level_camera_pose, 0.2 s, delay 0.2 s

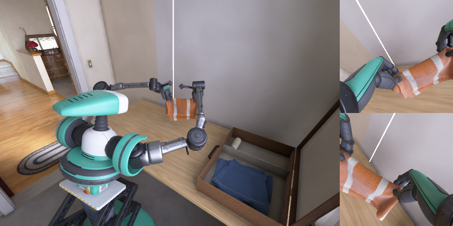R 170 504 1034, 3 98 20, 16 -20 97, 0, tips 15 46 121, 24 59 125, 4 61 125, -13 55 121, -27 56 109. L -5 506 1069, 34 94 11, -20 19 -96, 0, tips 20 -43 123, 21 -58 127, 4 -52 124, -12 -49 122, -27 -50 109. Base. Camera 785, -1 50 86, 100 1 0
R543626509503598520516480597000t500500500i500500500m500500500r500500500l500500500 L499626517534594511480519404000t500500500i500500500m500500500r500500500l500500500 B500500500

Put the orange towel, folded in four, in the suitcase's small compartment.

R542626508503598520516479596000t504524487i497482492m500491496 L499626517534593512480519404000t500470484i499523490m500506497 B513381389
